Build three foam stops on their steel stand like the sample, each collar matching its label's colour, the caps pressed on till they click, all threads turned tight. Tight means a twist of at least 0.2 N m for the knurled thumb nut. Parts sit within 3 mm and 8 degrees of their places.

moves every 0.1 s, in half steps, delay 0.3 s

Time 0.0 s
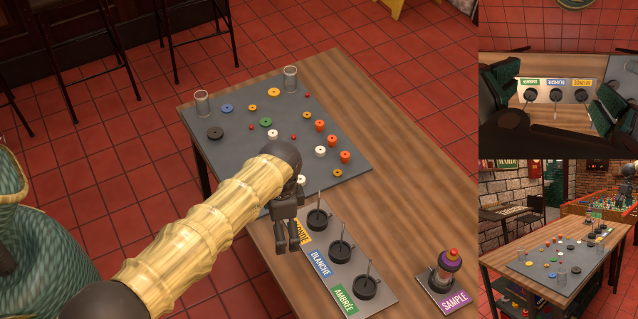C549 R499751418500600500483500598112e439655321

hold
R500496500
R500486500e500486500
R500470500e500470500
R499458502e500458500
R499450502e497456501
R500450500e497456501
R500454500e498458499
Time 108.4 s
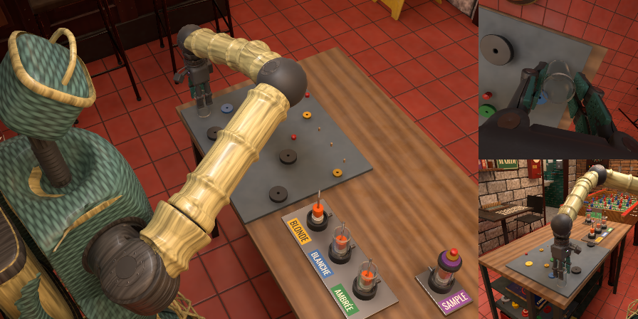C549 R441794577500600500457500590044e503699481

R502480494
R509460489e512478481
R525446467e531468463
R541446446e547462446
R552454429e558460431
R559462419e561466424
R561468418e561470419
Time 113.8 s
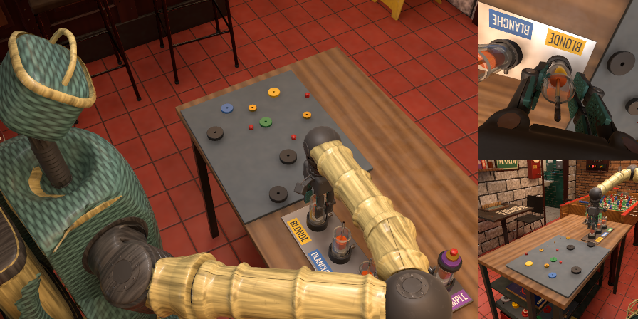C549 R526788461500600500457500590044e550702347

hold
hold
R499500502
hold
hold
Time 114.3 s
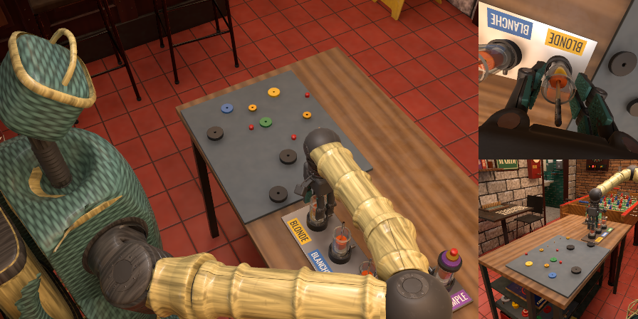C549 R526789461500600500457500590060e550702347

hold
R500480500
R500456500
R497428501e490476487
R497408501500500500510e488472486
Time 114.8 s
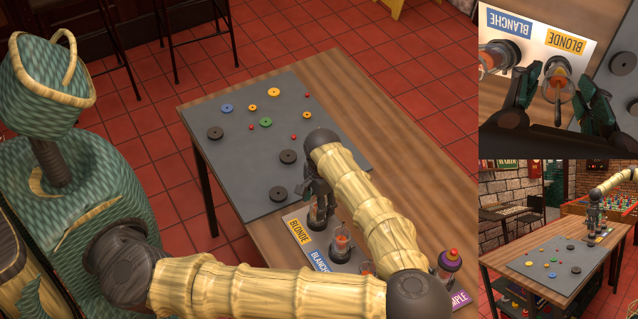C549 R526788461500600500457500590060e550702347

R494412504e489468495
R487424514e492464509
R467452531e499466537
R448476550e505468563
R439506556e508474577
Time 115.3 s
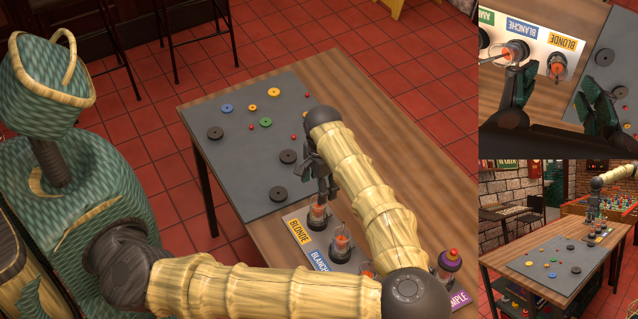C549 R524766462500600501457499590070e547694345

R440530555e511488581
R451558544e514506574
R460582537e516520570
R464594533e515528567
R465596531e515536567
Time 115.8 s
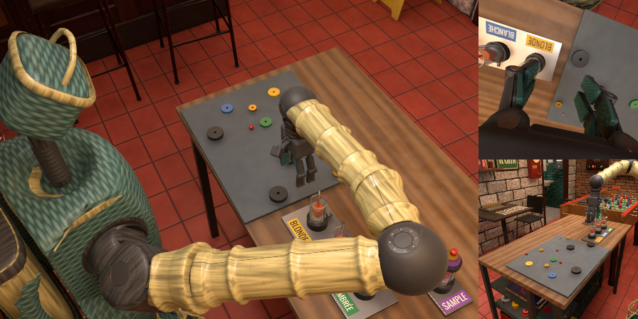C549 R509772476500600500457500590070e550689365

R468586528e513536562
R475574522e509530550
R483554514e506522533
R490536509e504518521
R494522504
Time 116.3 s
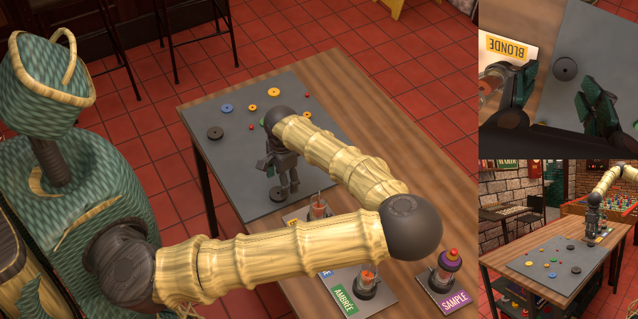C549 R501795484500600499457500590070e553697383

R497514503
hold
hold
hold
R498512499
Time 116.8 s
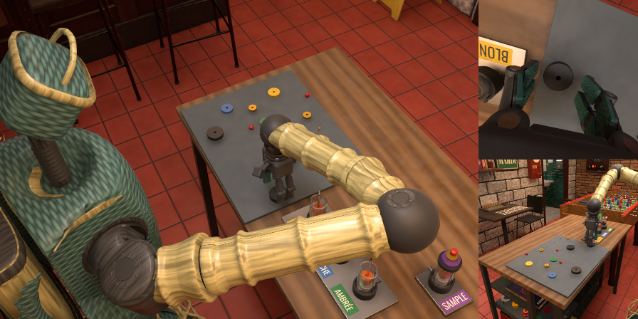C549 R500800485500600500457500590070e554699386

R496524498
R498526499
R500520500
R500514500e504514502
R500508500
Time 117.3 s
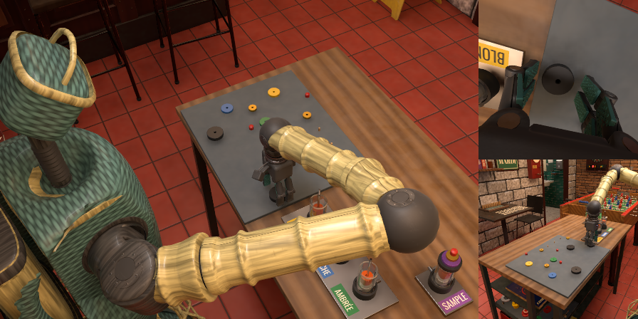C549 R500804485500600500457500590070e554701387

R500504500
hold
R498500499500500500473
hold
hold
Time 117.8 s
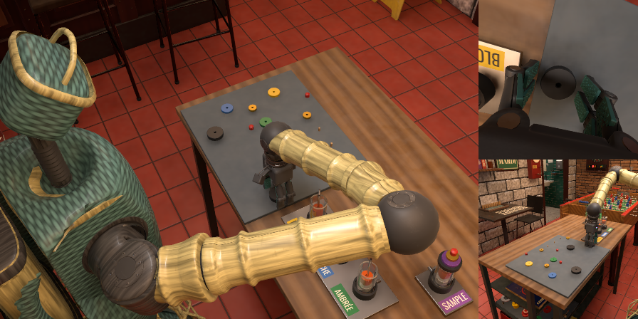C549 R500806485500600500457500590070e554703388

hold
hold
hold
R501480498500500500490
R504458495
R511430485e493470460
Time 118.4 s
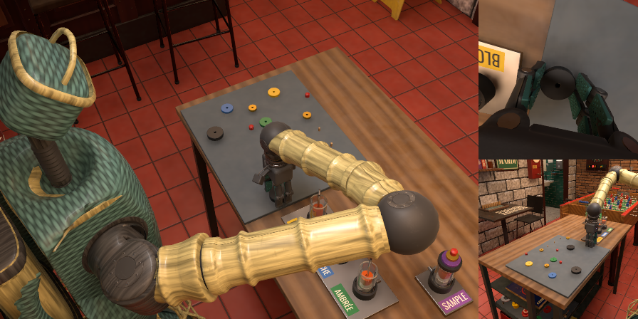C549 R500806484500600500457500590051e554703388

R516412472e489462439
R522406464e487462429
R525404461e487468425
R527406462e484468426
R529408458e481472427
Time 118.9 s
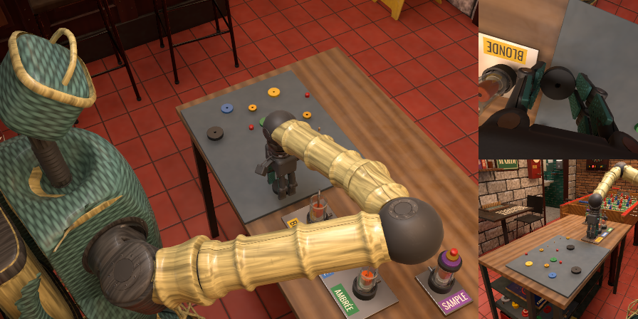C549 R504784478500600501457499590050e552694374

R530414456e481480427
R532426451498500499500e482490425
R542452438e482508414
R553476423e482526401
R559492414e480540395
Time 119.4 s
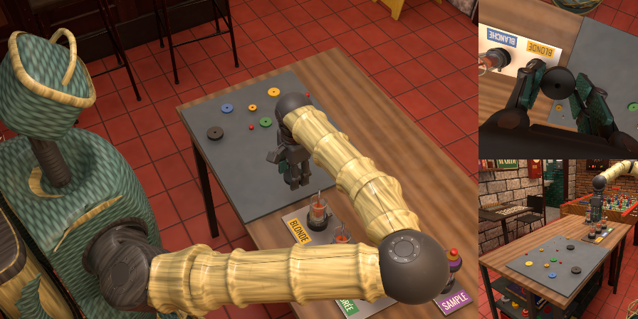C549 R511763467500600501457499590050e547689353

R559500412e475546396
R560502410e470552398
R559500412e466552401
R560500410e463556408
R560500410
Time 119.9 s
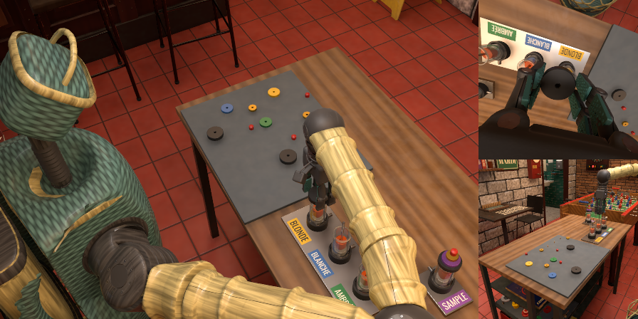C549 R529760441500600501457499590050e541700324

R560500410
R559500414
R553504423
R543508436
R528518460
